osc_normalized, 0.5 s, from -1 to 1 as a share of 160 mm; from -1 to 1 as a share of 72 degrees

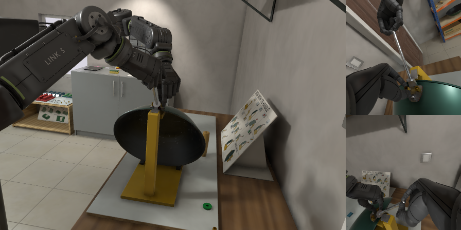R 524 -15 403, 0 72 -70, 100 -1 -1, 0, tips 14 30 90, 16 46 92, 5 37 56, -8 35 50, -18 34 45. L 535 100 317, 0 0 -100, -54 84 -1, 2, tips 12 -29 105, 13 -50 106, 5 -37 57, -8 -34 51, -18 -34 46. Base. Camera 661 -631 538, -12 94 -33, 99 15 8

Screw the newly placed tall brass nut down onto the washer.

[0.000, 0.000, 0.000, 0.000, 0.000, 0.000, 0.99, 0.000, 0.000, 0.000, 0.000, 0.000, 0.000, 0.000, 0.000, 0.000, 0.000, 0.000, 0.000, 0.000, 0.000, 0.000, -0.005, 0.003, 0.005, 0.001, 0.006, 0.488, 0.82, -0.001, 0.019, 0.001, 0.000, -0.018, 0.001, 0.000, 0.000, 0.000, 0.000, -0.001, 0.007, 0.000, 0.000, 0.000, 0.000, 0.000, 0.000]
